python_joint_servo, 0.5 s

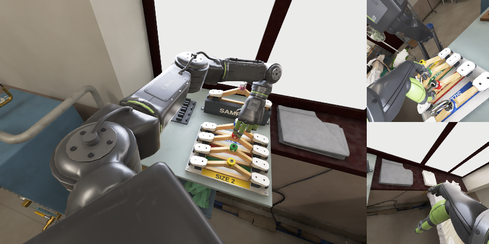R joints 94 27 -64 87 -120 97 -128, 579 -114 399, 0 0 -100, 100 0 0, 96, tips 15 -12 123, 21 106 124, 4 106 125, -13 107 122, -28 104 102. L joints 85 33 -98 54 119 -105 -134, 493 266 144, 0 1 -100, 91 42 0, 41, tips 15 -19 124, 23 -74 125, 6 -75 125, -10 -41 65, -22 -40 58. Torso joints 467. Base. Head 54 48. Camera 72 64 638, 39 54 -74, 81 -59 0
right.servo_j([1.642, 0.470, -1.117, 1.521, -2.089, 1.694, -2.241])
right.gripper.move(0.096)
right.move_thumb(0.015, -0.012, 0.123)
right.move_index(0.021, 0.106, 0.124)
right.move_middle(0.004, 0.106, 0.125)
right.move_ring(-0.013, 0.107, 0.122)
right.move_little(-0.028, 0.104, 0.102)
left.servo_j([1.478, 0.584, -1.715, 0.947, 2.074, -1.826, -2.336])
left.gripper.move(0.041)
left.move_thumb(0.015, -0.019, 0.124)
left.move_index(0.023, -0.074, 0.125)
left.move_middle(0.006, -0.075, 0.125)
left.move_ring(-0.010, -0.041, 0.065)
left.move_little(-0.022, -0.040, 0.058)
torso.move(0.467)
base.move(0.000, 0.000, 0.000)
head.move(0.944, 0.834)

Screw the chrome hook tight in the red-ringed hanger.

right.servo_j([1.640, 0.471, -1.118, 1.523, -2.091, 1.692, -2.240])
left.servo_j([1.424, 0.959, -1.631, 1.350, 2.171, -1.198, -1.393])
left.move_index(0.024, -0.074, 0.126)
left.move_middle(0.006, -0.075, 0.126)
left.move_ring(-0.010, -0.040, 0.066)
left.move_little(-0.021, -0.039, 0.059)
torso.move(0.468)
